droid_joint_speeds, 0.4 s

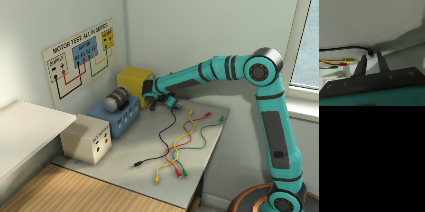R joints 11 15 105 -44 87 128, 648 -275 20, -45 -61 -65, 81 -59 0, 30. Camera 270 1042 854, 29 -80 -52, -94 -34 0

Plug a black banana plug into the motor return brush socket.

[0.00, 0.01, 0.00, 0.00, 0.00, 0.00, 1.00]
